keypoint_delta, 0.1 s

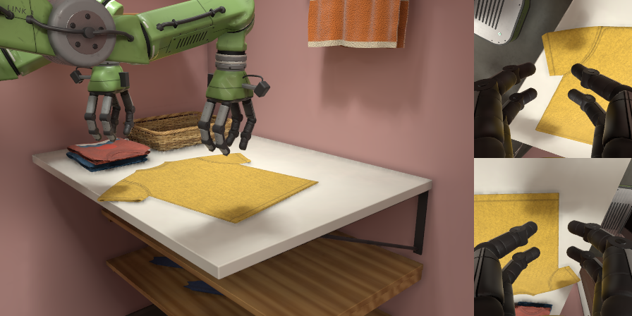R -21 233 931, -5 100 4, -63 0 -78, 36, tips 18 -26 147, 18 26 146, -18 26 146, -18 -26 146. L -282 234 1056, 0 100 0, 31 0 95, 42, tips 18 29 147, 18 -29 147, -18 -29 147, -18 28 147. Base. Camera 1193, 0 27 96, 100 1 0

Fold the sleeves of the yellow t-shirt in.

R500503507511500496505500489t500500499i500500500m500500500r500500500 L505502500492499498507499503t500500500i500500500m500500500r500500500
